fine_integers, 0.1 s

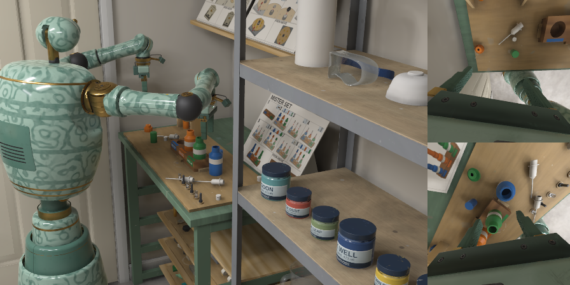R 395 -449 169, 2 1 -100, -97 -26 -2, 74. L 566 -10 233, 0 0 -100, -77 -64 0, 110. Base. Camera -1300 -1531 873, 80 50 -35, 53 -85 0
39533,-44928,16853,-24807,18997,-165,7409,56642,-969,23314,28463,-13254,75,11000,0,0,0

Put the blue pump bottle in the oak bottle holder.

38348,-48398,15841,-24843,19035,-125,7409,56784,-837,23305,28492,-13249,91,11000,1,-4,1
